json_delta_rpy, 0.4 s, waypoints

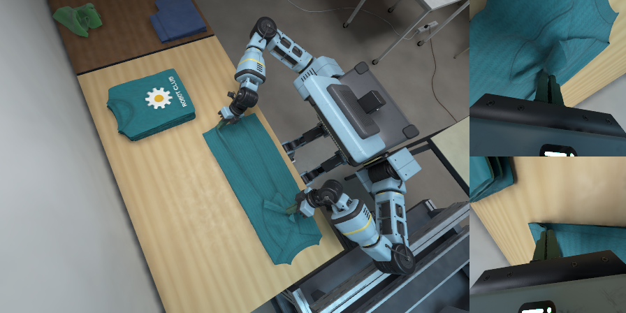R 590 -280 41, 56 0 -83, -83 0 -56, 2. L 502 203 78, 48 1 -88, 76 50 42, 4. Base. Camera 852 131 1005, -25 -24 -94, -88 45 12

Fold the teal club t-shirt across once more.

{"right": {"position": {"x": -2.0, "y": -0.3, "z": -0.7}, "rotation": {"roll": 0.0, "pitch": -0.6, "yaw": 0.0}, "grip": 0.00}, "left": {"position": {"x": -0.6, "y": 0.0, "z": -1.1}, "rotation": {"roll": -0.2, "pitch": -0.4, "yaw": 0.2}, "grip": 0.06}}
